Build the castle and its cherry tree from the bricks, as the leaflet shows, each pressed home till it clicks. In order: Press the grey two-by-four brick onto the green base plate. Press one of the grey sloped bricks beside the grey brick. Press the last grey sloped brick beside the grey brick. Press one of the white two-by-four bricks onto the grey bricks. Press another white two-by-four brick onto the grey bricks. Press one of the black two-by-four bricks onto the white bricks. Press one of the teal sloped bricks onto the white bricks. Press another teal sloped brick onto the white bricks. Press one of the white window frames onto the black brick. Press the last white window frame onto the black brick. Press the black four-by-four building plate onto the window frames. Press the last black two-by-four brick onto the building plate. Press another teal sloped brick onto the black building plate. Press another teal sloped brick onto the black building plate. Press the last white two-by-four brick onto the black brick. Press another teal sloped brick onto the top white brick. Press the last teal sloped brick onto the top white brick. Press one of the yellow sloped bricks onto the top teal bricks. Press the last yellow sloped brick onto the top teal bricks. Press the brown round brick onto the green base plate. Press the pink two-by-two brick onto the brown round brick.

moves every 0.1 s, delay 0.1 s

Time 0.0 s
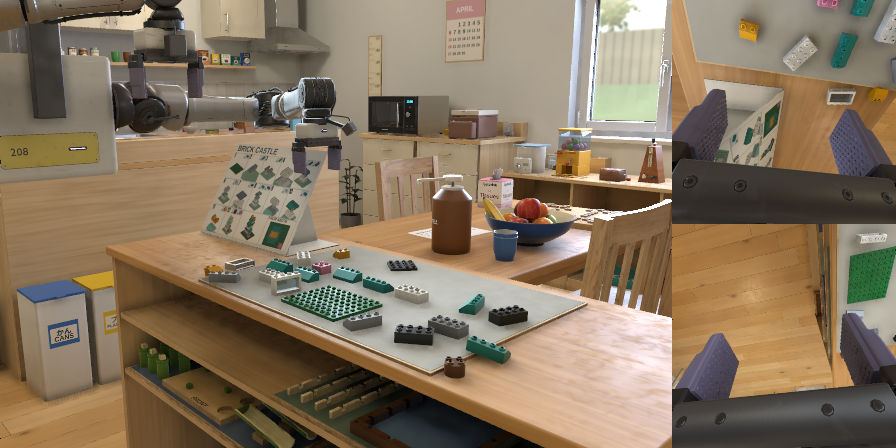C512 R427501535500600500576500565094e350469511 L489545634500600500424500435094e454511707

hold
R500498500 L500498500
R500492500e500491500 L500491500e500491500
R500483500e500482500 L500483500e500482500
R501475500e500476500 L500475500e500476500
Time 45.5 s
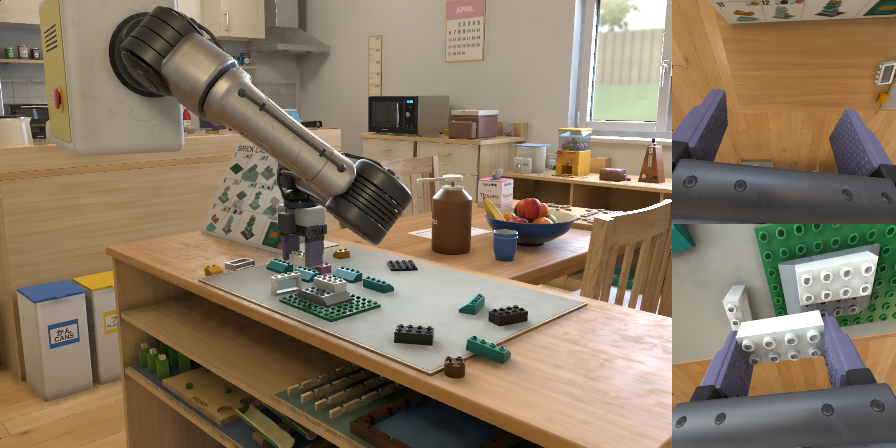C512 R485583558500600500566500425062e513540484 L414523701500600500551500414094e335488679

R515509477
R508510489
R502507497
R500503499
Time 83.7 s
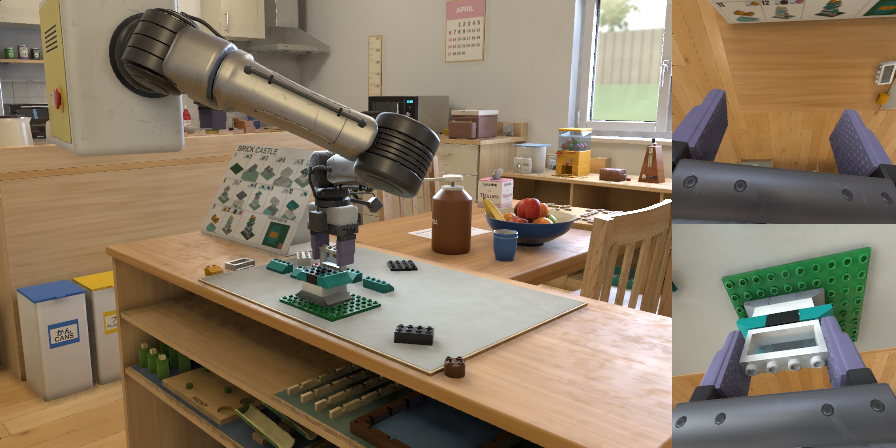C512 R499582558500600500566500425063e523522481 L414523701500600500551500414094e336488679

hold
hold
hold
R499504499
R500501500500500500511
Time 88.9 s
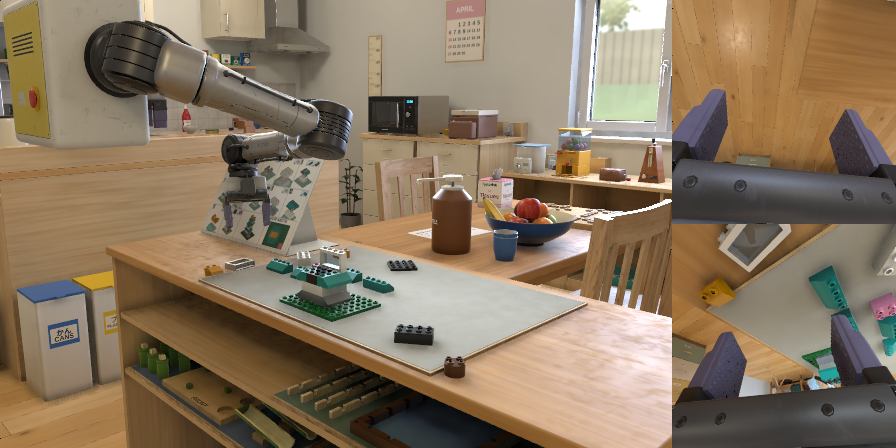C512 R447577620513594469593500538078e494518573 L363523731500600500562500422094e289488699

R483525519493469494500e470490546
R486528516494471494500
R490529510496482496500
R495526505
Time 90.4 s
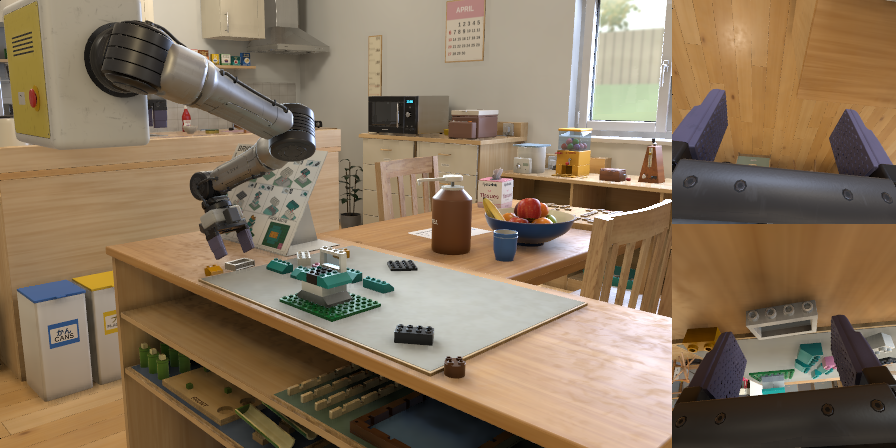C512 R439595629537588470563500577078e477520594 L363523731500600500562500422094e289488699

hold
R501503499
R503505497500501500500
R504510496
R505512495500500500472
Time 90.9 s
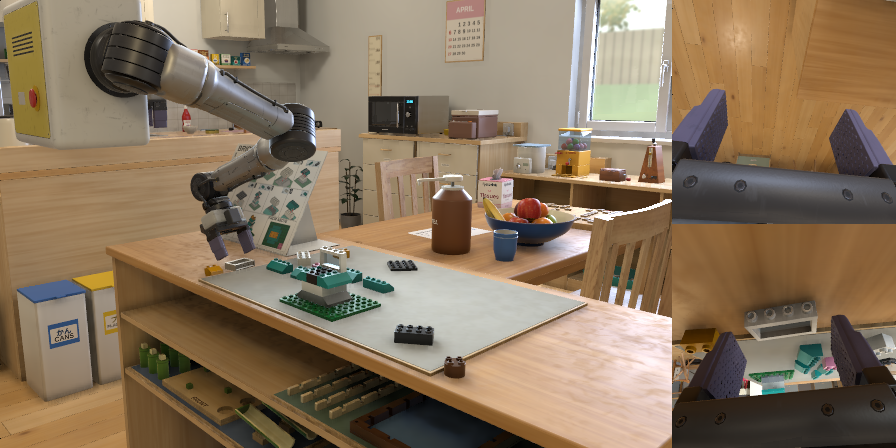C512 R439596628537588470564500577078e477520593 L363523731500600500562500422094e289488699

R504511496
R503507497
R501504499
hold
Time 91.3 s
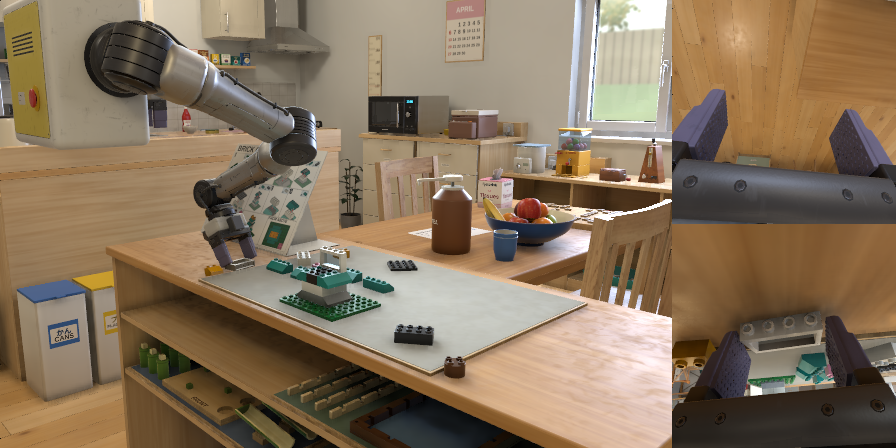C512 R441600627537588469564500577064e478522592 L363523731500600500562500422094e289488699

hold
R501495499
R501488498501499502500
R502484496507494510500
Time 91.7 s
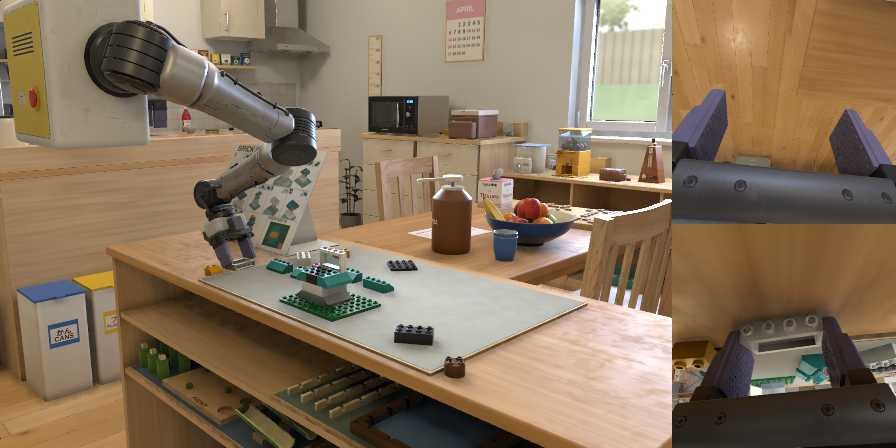C512 R441600626537588469564500577062e478522592 L363523731500600500562500422094e289488699

R504485493513489518500
R507488487515486523500
R507491482515484526500
R508493479514484528500
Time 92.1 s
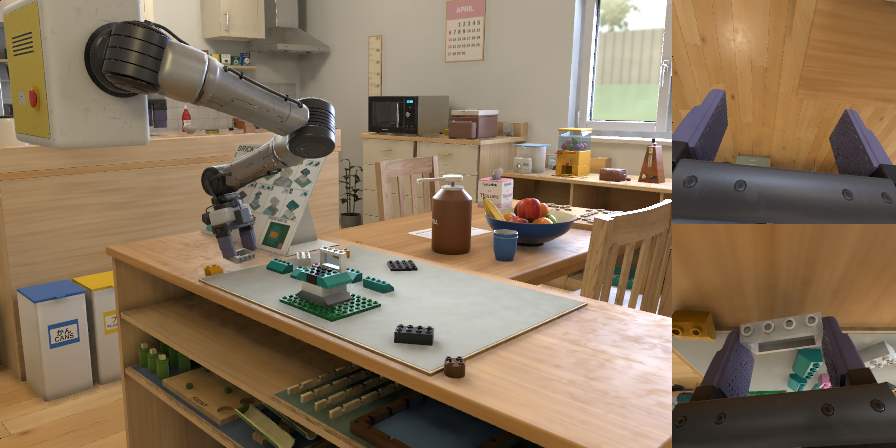C512 R443594624520597487553501585062e490517580 L363523731500600500562500422094e289488699

R509494476513484528500
R509496474511484529500
R509498472509484530500
R510499472507484530500
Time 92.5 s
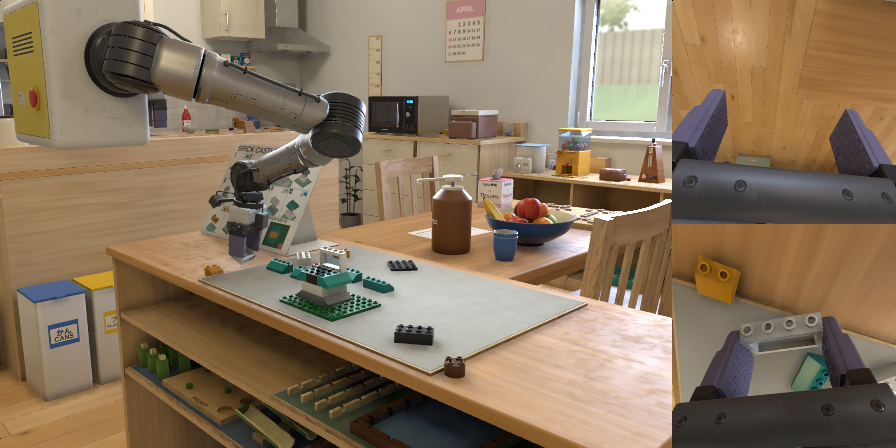C512 R446591614481598505531501595062e503514553 L363523731500600500562500422094e289488699

R511499473506484530500
R510501473505483531500
R509503473503483531500
R507504476501484529500
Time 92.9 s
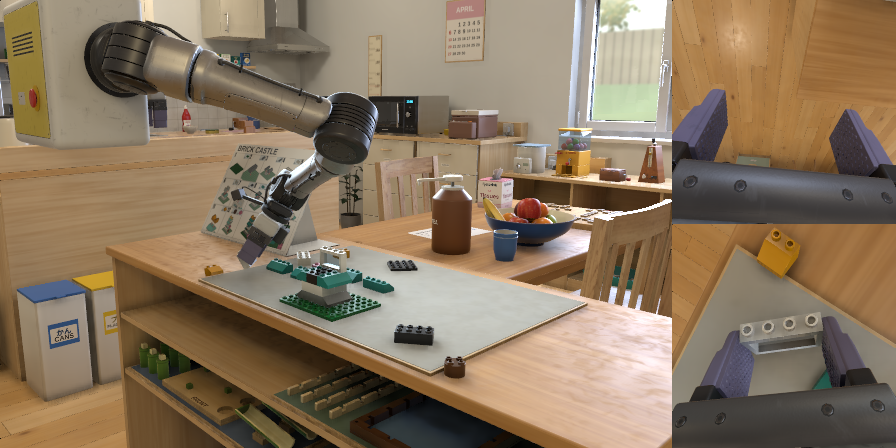C512 R450591603441581504509501600062e505516533 L363523731500600500562500422094e289488699

R505505481500486526500
R503509487500491517500
R502512493500496508500
R501510497
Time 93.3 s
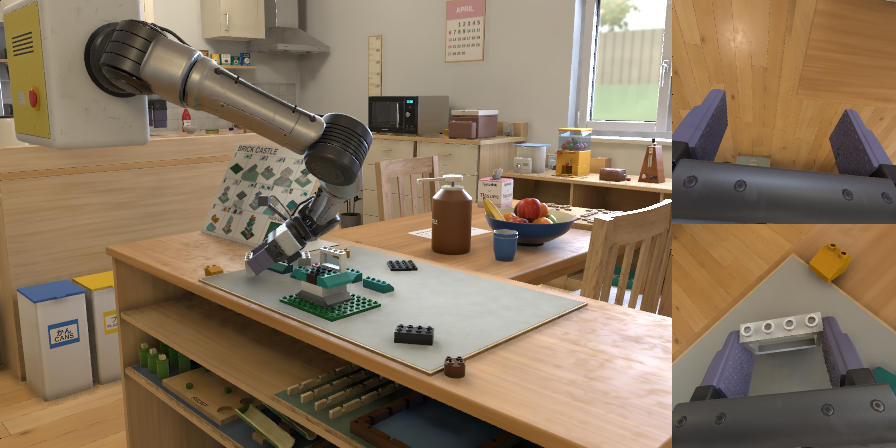C512 R453594594417555492490500600062e501525529 L363523731500600500562500422094e289488699

R500506499
R500503500
hold
hold
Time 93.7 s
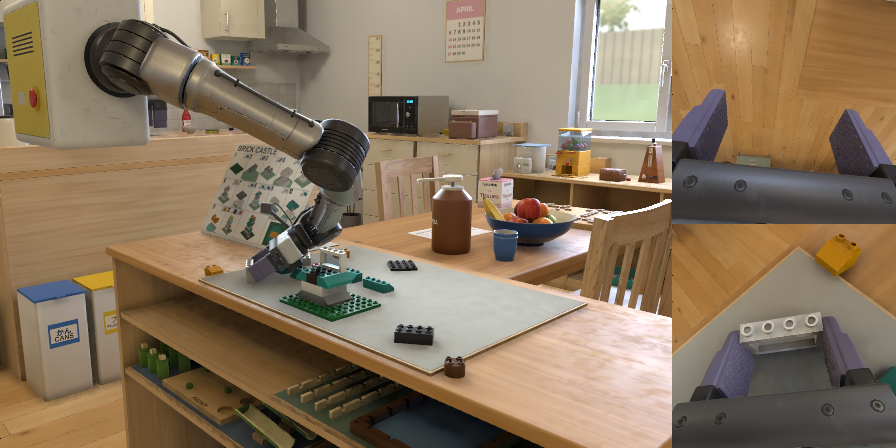C512 R453597594416554491489500599062e500527530 L363523731500600500562500422094e289488699

R500500500500500500500
R500500500500500500513
hold
hold
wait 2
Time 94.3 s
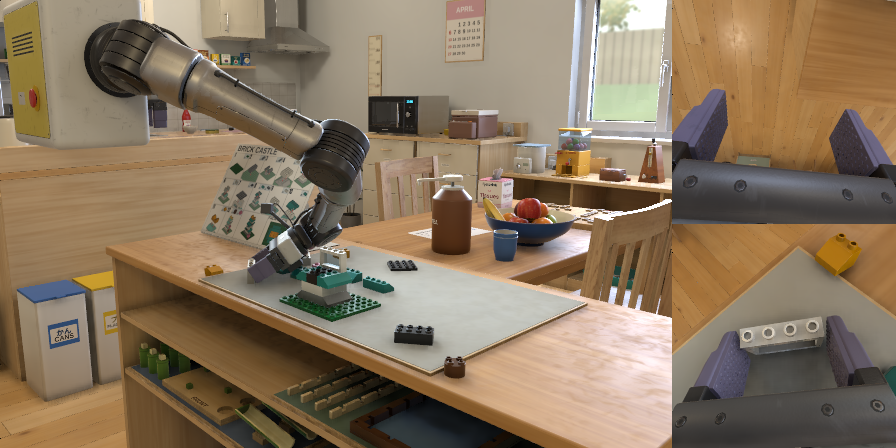C512 R453597594416554491489500599075e500527530 L363523731500600500562500422094e289488699

hold
R500499500
R500494500500500499500
R500488500500500497500
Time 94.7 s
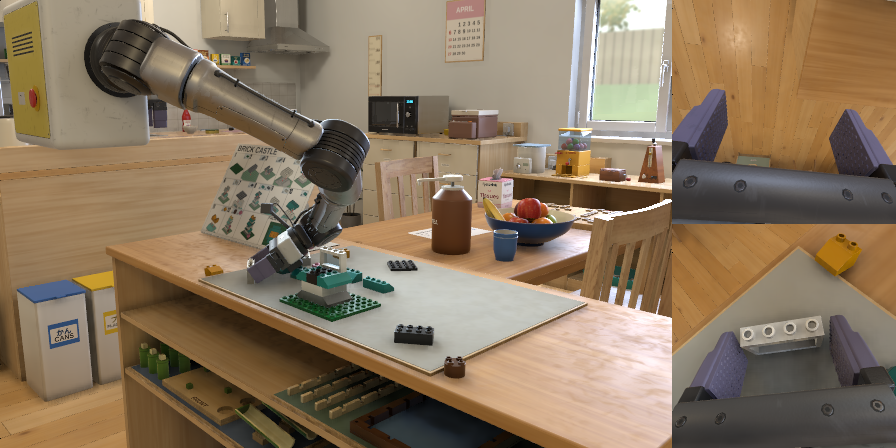C512 R453596593416554491489500599075e500527530 L363523731500600500562500422094e289488699

R500484500501500487500
R500484500503500476503
R499487500503500469500
R498491499503500466500
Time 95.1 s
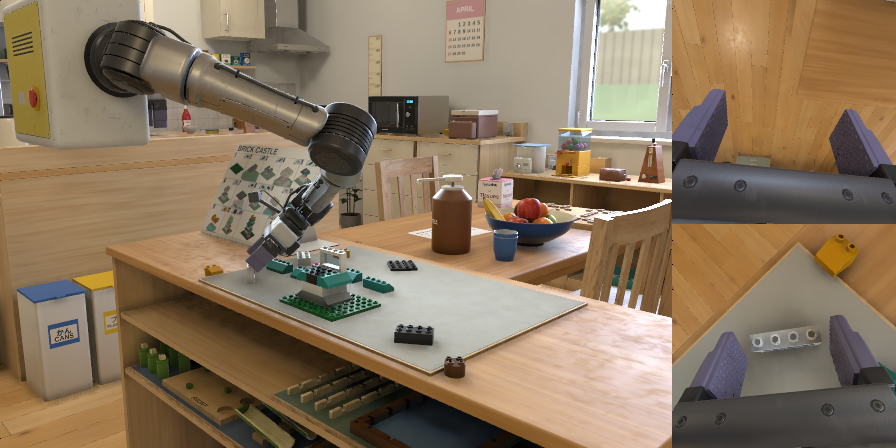C512 R453590593431572493489500599075e504519528 L363523731500600500562500422094e289488699

R498494500504500466500
R498496500504499466500
R499498500503499467500
R499500501504500470500
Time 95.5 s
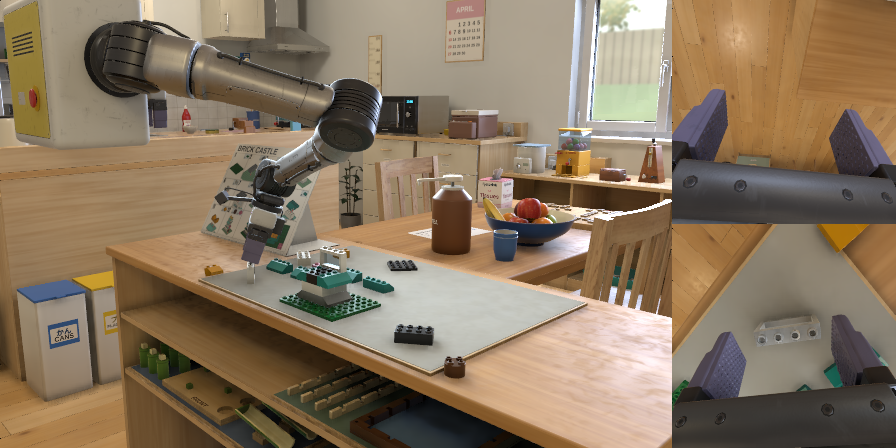C512 R452588593472596496488501599078e507509533 L363523731500600500562500422094e289488699

R500503501503501478500
R500505501502501487500
hold
R501501500500500498500
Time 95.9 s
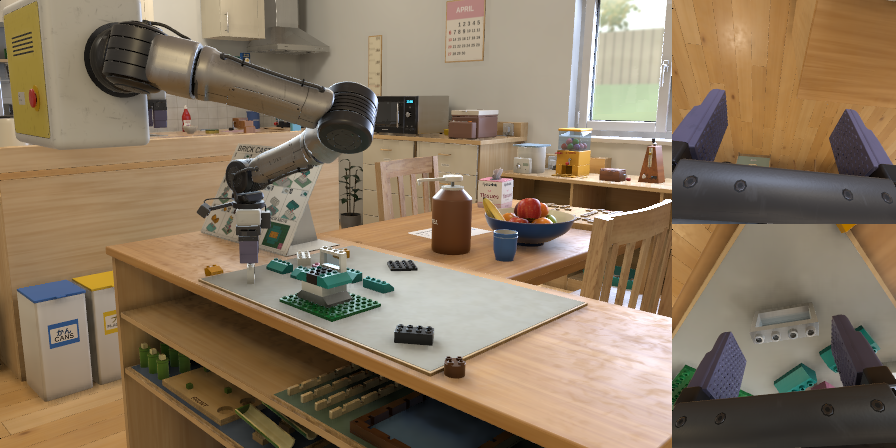C512 R452589594499600500489500599078e506511541 L363523731500600500562500422094e289488699

hold
hold
R501504500e500499502
R501509500
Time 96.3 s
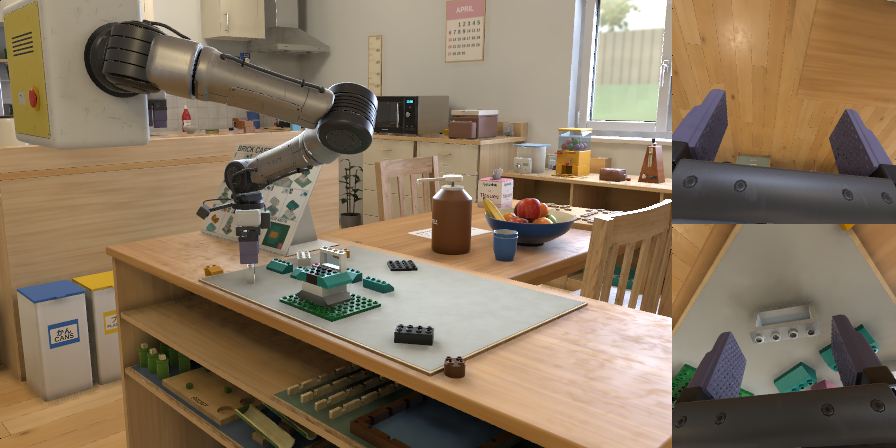C512 R452589593500600500489500599078e506511541 L363523731500600500562500422094e289488699

R501516500
R500521500500500501472
R500519500
R500513500
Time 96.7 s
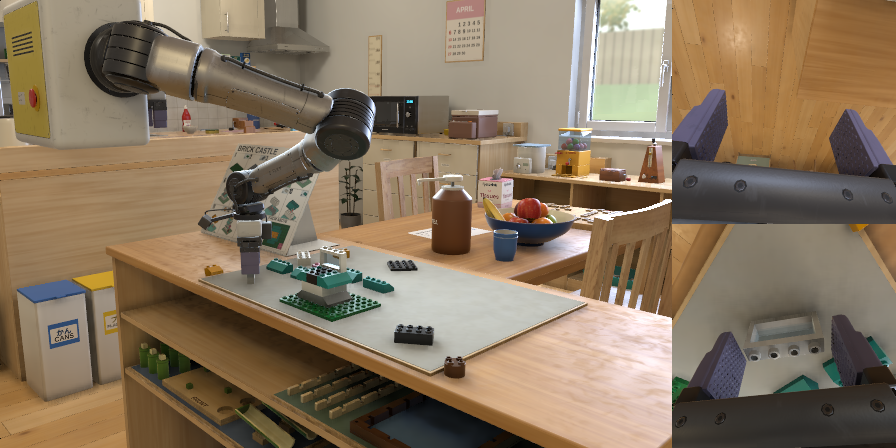C512 R453596593500600500490500599078e505513542 L363523731500600500562500422094e289488699

R500506500
hold
hold
R500494500
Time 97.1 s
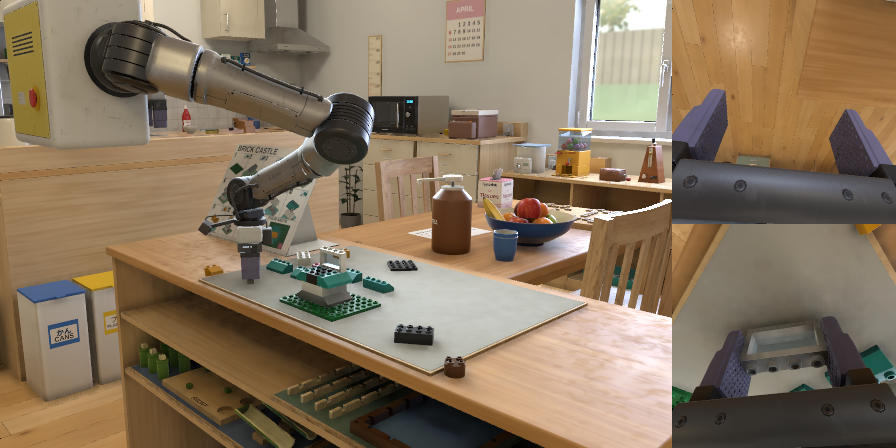C512 R453598593499600500489500599063e504515542 L363523731500600500562500422094e289488699

R501486498500499500500
R506473494500495500500
R512464487500491500500
R521464476500488500500
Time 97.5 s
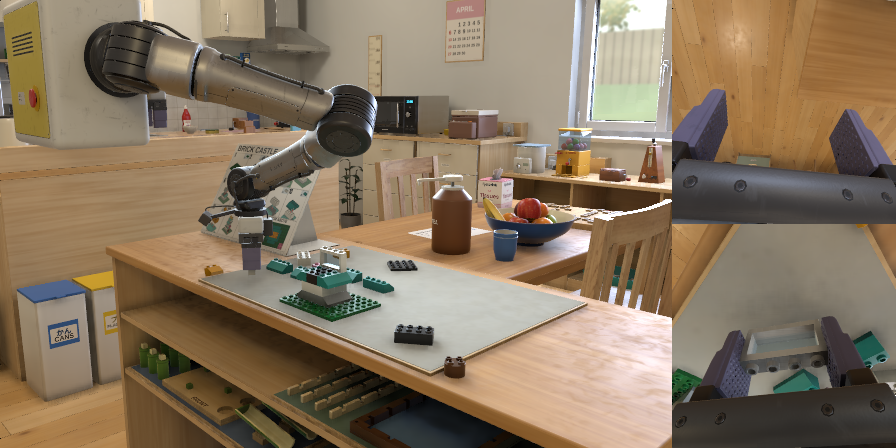C512 R454591592499600500485500599063e506512540 L363523731500600500562500422094e289488699

R527470467500486500500e508462458
R531477462500485500500
R533482461500486500500e497475438
R534488460499486500500e490486433
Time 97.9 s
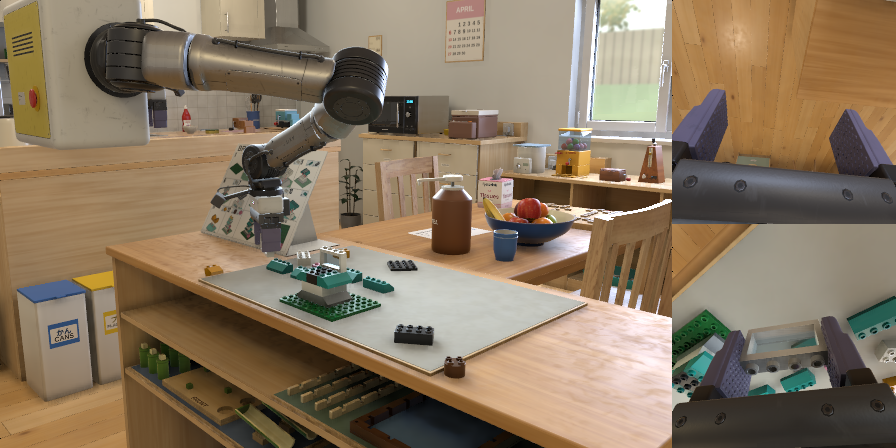C512 R465579579500600500466499594063e509497523 L363523731500600500562500422094e289488699

R534491459499486500500e483493431
R535493459500486500500e478493434
R534496459500485500500
R532499462500485499500
